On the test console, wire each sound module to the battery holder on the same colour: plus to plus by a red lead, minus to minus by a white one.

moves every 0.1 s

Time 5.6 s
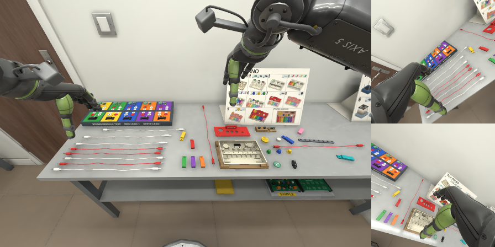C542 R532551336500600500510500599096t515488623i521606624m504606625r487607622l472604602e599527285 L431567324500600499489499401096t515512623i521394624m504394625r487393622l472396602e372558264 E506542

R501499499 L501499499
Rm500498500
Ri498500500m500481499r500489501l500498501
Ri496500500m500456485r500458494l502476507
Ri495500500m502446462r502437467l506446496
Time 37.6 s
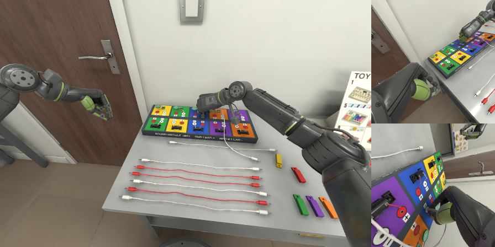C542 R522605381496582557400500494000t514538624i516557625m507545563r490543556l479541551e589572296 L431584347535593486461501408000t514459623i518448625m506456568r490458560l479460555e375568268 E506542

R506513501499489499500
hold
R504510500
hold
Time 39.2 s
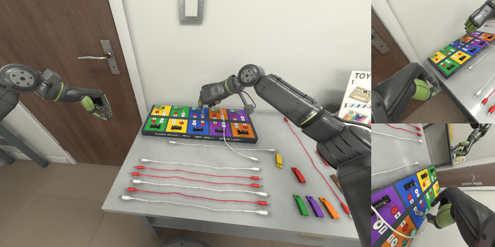C542 R522589373491582556401500484011t515529624i515565626m507544570r490541562l479539557e594565295 L431584346535593486461500408000t514459623i518448625m506456568r490458560l479460555e374567267 E506542

Rm500500502r500500502
R501499500500500500500m500500502r500500502l500500502
R502498497499502501500t501505500i501493500m499500503r500500502 L505499498t501498499
R511494488496510505500t501506500 L526502494499500499500t500502500i500498501m500500502r500501501l500500501
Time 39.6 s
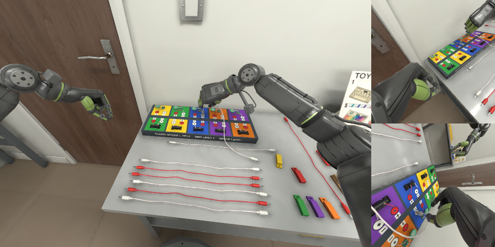C542 R523589372492583555401500486009t515530625i515564626m506544573r490540565l479539559e594565294 L431585346535592486461500408000t514459623i518448625m506456568r490458560l479460555e375568267 E506542

R520492478493519509500t500506500i500493500m500500501 L549505491498500498500t500510501i499490502m500500504r500502503l500500503
R526490473491524512500t500505500i501493500 L561506489498501497500t500514501i499485501m500500506r500501505
R526491472490525513500t500505500i501493500 L562507488498501496500i498488500l500500503
R525490472490525513500t500505500i501493499 L561507488498500496500t501505500i499494499r500500502e516513523
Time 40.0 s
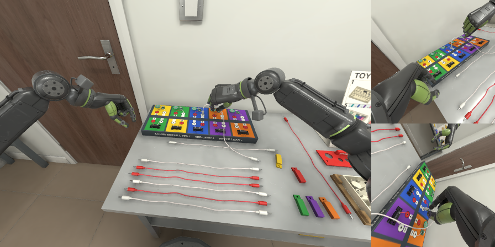C542 R532586362495588547403485518000t515537625i516555626m506544574r490540566l479539559e608566285 L454587342539590483461499408011t514472624i516435627m506456574r490460565l478460558e379573275 E506542

R524490472490525513500t500505500 L560507488498500496500i499499499r500500501e521512527
R525490473490525513500t500502499i500496499 L560507488498500497500l500501501e525515529
R525492473489524512500t500506498i501494498m500500498r500500499l500500499 L560508489498500497500t500499501i499500500e528514530
R525493473489524512500m500500497r500500497l500500497 L561507489498500496500e533515530
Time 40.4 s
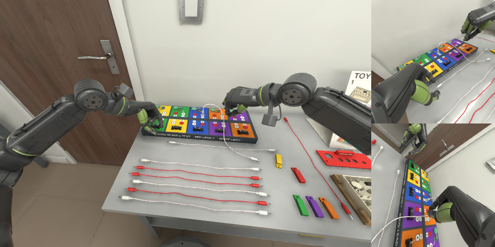C542 R542583350493593535420473554000t515539625i517551625m506544574r490540565l479539559e619564272 L480591337543588480461498408013t515472624i515434626m506456574r490460566l478461559e389579287 E506542

R524495473490525512500m500500497 L561507489498500496500l501500500
R524498474490525513500m500500497r500500497l501501498 L560507488498500496500t500499500
R523502475490524513500m500500497r500501498l501501498 L559507488498501496500
R523507476490524512500 L560507489499501496500
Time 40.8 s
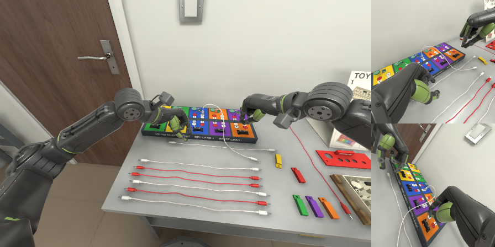C542 R552582339486596525450471582000t515540624i517551625m506544569r490541562l479540556e627563259 L506594332548584476460498408012t515471625i515434626m506456574r490460566l479461559e406585299 E506542

R522511477490525512500t501504498l500500499 L560508490499500497500
R521514477489525512500 L560507489498500497500
R520516478489524512500i501496499r500500499 L559507489498500496500
R520518478490524512500t500504499 L559507489498500496500e549508509
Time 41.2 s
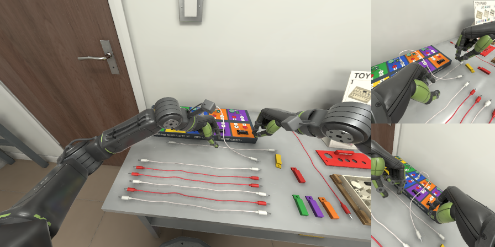C542 R561589329476596517488480597000t515540624i517551626m506544568r490541561l479540555e632563246 L533597327552581474459497409012t515471624i515434626m506456574r490460566l479461559e428590306 E506542

R521519478490525512500 L559508489499499496500e550506506
R521521477490525512500 L558509489499499496500e550507502
R519525479491523511500 L554513490498500496500e546509497
R513532485493516508500 L538524494e530514492
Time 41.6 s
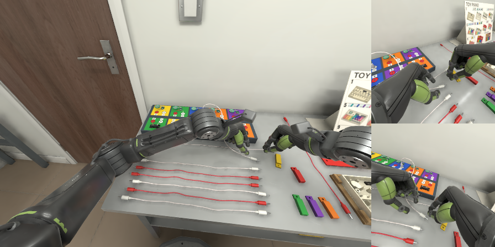C542 R570598320464592514525495597000t515539624i517551625m506544568r490541561l479540555e634562234 L558601322556577471459496409012t515471624i515434626m506456574r490460566l479461559e449593307 E506542

R506536492496508504500 L519533497500500498500e512517490
R501524496498503501500 L505525499
hold
L498500500
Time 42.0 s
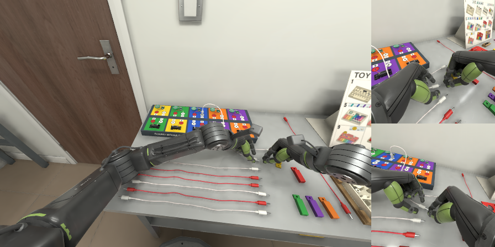C542 R571608318462591513533500594000t515539624i517551625m506544568r490541560l479540555e634562231 L563611321557577471459497409012t515471624i515434626m506456574r490460566l479461559e452598304 E506542

Ri500497499
R499499500
Lt500499500
Rt500504498 L498499500
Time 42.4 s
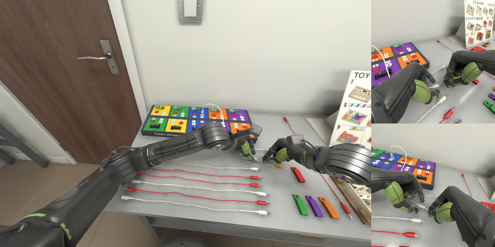C542 R571608318462591513533500595000t515539624i517551625m506544568r490541560l479540555e634562232 L563611321558577471459497409011t515471624i515434626m506456574r490460566l479461559e452598304 E506542

L497499500
hold
Rt500504499i501498499
hold
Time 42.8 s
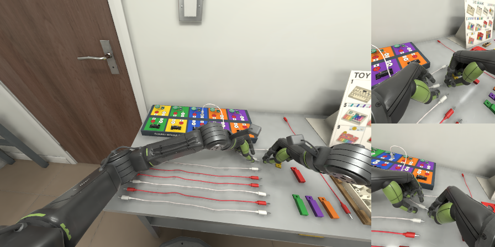C542 R571608318462591513533500595000t515538624i517549625m506544568r490541560l479540555e634562232 L563611322558577471459497409011t515470624i515434626m506456574r490460566l479461559e451598304 E506542

Rt500504499
R497501502 L501501502
R494506507t500504499i500501500r500500501 L505506506
R493509508500501500500m500500501 L506509506
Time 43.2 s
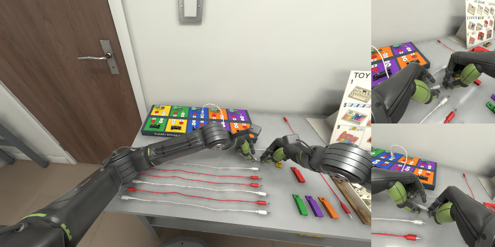C542 R570610320462591513533500595000t515538624i518549625m506544568r490541561l479540555e634564234 L564613323557577471459497409011t515470624i515434626m506456574r490460566l479461559e452598304 E506542

R495509506t500504498l500500501 L503509504
R498508502 L501507501
R499507500 L499507499
R499505499 L499505499
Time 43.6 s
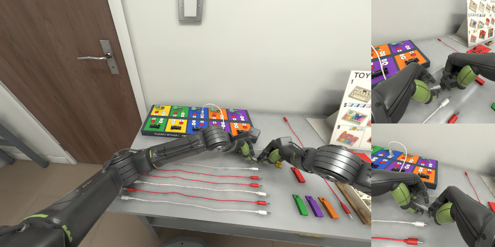C542 R569614321462591513533500594000t515537624i518549625m506544569r490541562l479540556e633566236 L565616324558576471459497409011t515470624i515434626m506456574r490460566l479461559e453599303 E506542

Rm500500499r499500499l500500499
Ri500501500
Li499501500
Ri500501500
L499502499t500495500i500505500
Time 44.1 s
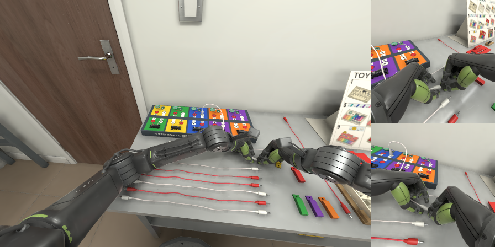C542 R570614322462591514533500594000t515537624i518548625m506544568r490541561l478540555e633566236 L565616324558576472459498409010t515470624i515434626m506456574r490460566l479461559e453600303 E506542

L499501499
L499500499t500495500i500506500
Lt500499500i501506500
Lt500501500i501505500
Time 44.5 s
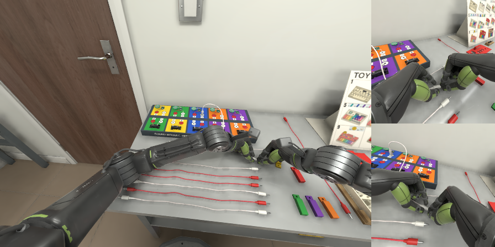C542 R570614322462591514534500594000t515537624i518548625m506544568r490541561l478540555e633566236 L565616324558577471459497409003t515466625i516441626m506456574r490460566l479461559e453599303 E506542

Ri500502500 Li501506500
Rt500504499i500502500 Lt500499500i500506500
Ri500502500 Lt500494499i500505498m500500499
Ri500502500 Lt500489497i501509496m500500497r500500497l500500498
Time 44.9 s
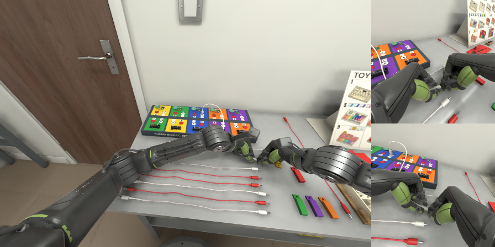C542 R570614321462591514533500594000t515537624i518548625m506544568r490541561l478540555e633566236 L565616324558577471459497409001t515467625i516446626m506456574r490460566l479461559e453599303 E506542

Ri500502500 Lt501486495i502510495
Rt500504498 Lt501485495i502510495m500500497r500500497l501500497
R503493497 Lm500500497r500500497
R510479495 L499497499t500492498i501509497m500500497l501499498
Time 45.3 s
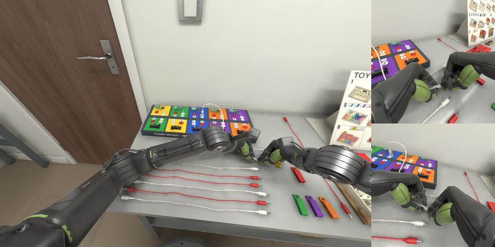C542 R571612321462591513534500594000t515537623i518548625m506544568r490541561l478540555e633565235 L565616324557577471459497409000t515465624i516445626m506456569r490460562l479461556e453599303 E506542

R521468497500498499500i500502500 L499488499t500494498i501507497m500500497r500500497l500500498
R531463503500495499500 L500473499m500500497l500500498
R539462510500492499500 L497463501501502500500t501494498m500500497r500499497l500500498
R543462514500491499500 L493459504504505502500i501506498m500500497l500499498
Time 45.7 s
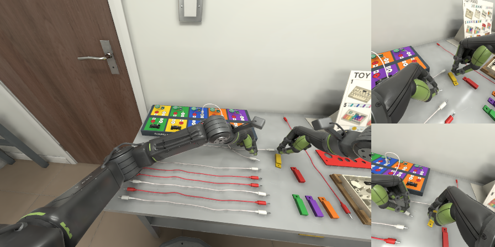C542 R585597323462592510526500597000t515537623i518548625m506544568r490541561l478540555e634559228 L564605324557577471457498410000t515462623i517450624m506456566r490460559l479460553e454595306 E506542

R545463515499490499500 L485465510510509504500t501496499i501503499
R545463515499490498500 L476476517516515506500t501494499i501505499m500499498r500499499l500499499e481471514
R534471512500492499500 L470485521520520508500t500499502i499499502m500501510r500501508l500501507
R515485505 L469488522522521508500t500499501
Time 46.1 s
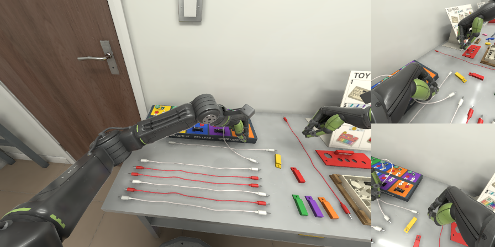C542 R602584329462592505514500599000t515537623i518548625m506544568r490541561l478540555e634558229 L554596332543588480437513424000t515461624i517448626m507457570r490460562l478460556e446584311 E506542

R502496500 L469490521522521509500t500496500i500501500
R499499499500500499500i500503500 L468491521522521509500i501504499
L468491521521521509500t501490497i502510497m500500498r500499499l501500499
Rt500503499i500502500 L469492521521521509500t501495498i501506498m500500497r500500497l501500497
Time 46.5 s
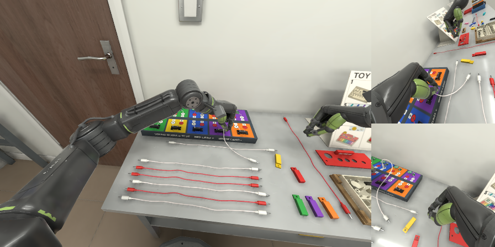C542 R602584329463593505513500599000t515537623i518549625m506544568r490541561l478540555e634558230 L540593343527596499415523453000t515460624i517449626m507457573r490460565l479461559e437576313 E506542

R499499499i500502500 L469491521522521508500m500500497
Ri500502500 L468492521522521508500m500500497r500500497l500500497
Ri500502500 L467492521522522509500m500500497
Ri500502500 L468493521522521509500i501504499r500499498l500499499
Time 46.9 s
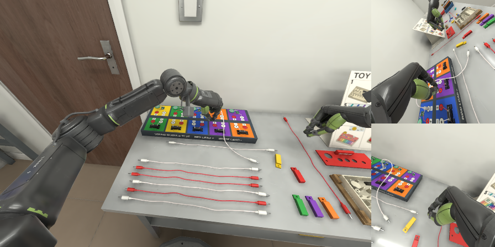C542 R602584329463593505514500599000t515537623i518548625m506544568r490541561l478540555e634558230 L527591353518596523403521490000t515460624i517449625m507457569r490460562l479461555e429572313 E506542

Ri500502500 L468493521522521509500
Rt500504499i500502500 L467493521522521509500
Ri500502500 L469500519520520508500t500496499
Ri500502500 L474511516517517507500
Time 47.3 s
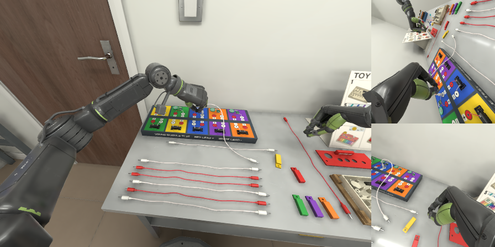C542 R602584329463593505514500599000t515537623i519548625m506544568r490541561l478540555e635558230 L514590363518587546403507523000t515461624i518449625m507457569r490459561l479460555e422570311 E506542

Ri500502500 L482521511512511505500e491507496
Ri500502500 L492527505506505502500
Ri500502500 L497524501i500503499
Ri500502500
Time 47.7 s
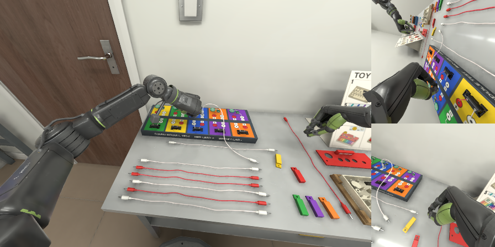C542 R602584329463593505514500599000t515537623i519548625m506544568r490541561l478540555e635558230 L511600365519584551405503531000t515461624i517449625m507457569r490459561l479460555e419574309 E506542

Ri500502500 L499501499
Ri500502500
Ri500502500
Ri500502500 Lt501496498
hold
R497499499
hold
